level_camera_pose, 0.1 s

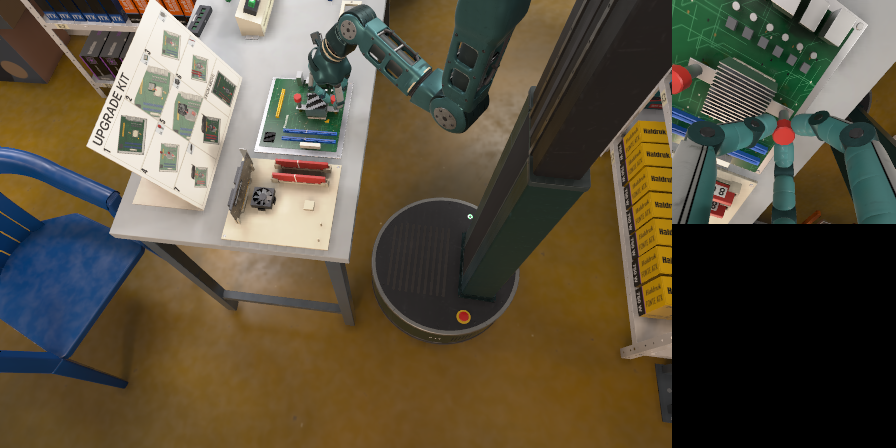R -82 903 758, 1 100 -1, 99 -1 -15, 15, tips 0 -16 151, 14 8 151, -13 7 151. Base. Camera 968, -8 91 41, 100 9 0
R479726439501600499599499485015t500500500i500500500m500500500 B500500500

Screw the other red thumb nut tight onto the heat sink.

R479726440501600500593499464016t500499500i501500500m499500500
